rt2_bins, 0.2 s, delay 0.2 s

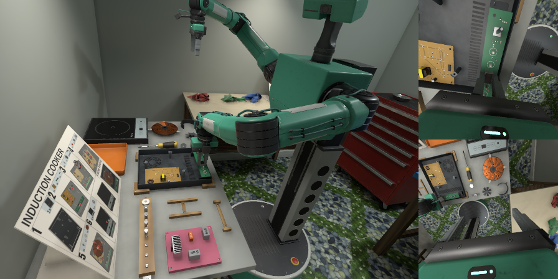R 488 -369 483, 0 0 -100, 0 -100 0, 110. L 489 -1 72, -1 0 -100, -100 0 1, 17. Base. Camera 724 764 661, -27 -82 -50, -96 25 12

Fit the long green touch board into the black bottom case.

0 128 128 128 128 128 128 0 128 127 128 128 128 128 255 128 128 128
